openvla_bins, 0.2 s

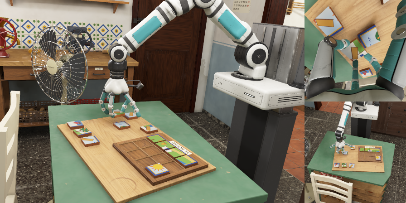R -157 42 1196, -8 95 32, -76 15 -64, 55, tips 0 -36 146, 112 -36 129, 20 29 148, -21 29 147, -112 -36 129. Base. Camera 500, 8 -94 -32

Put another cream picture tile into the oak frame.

149 136 97 132 84 113 65 128 128 128 128 128 128 128 128 128 128 128 128 128 128 128 128 128 128
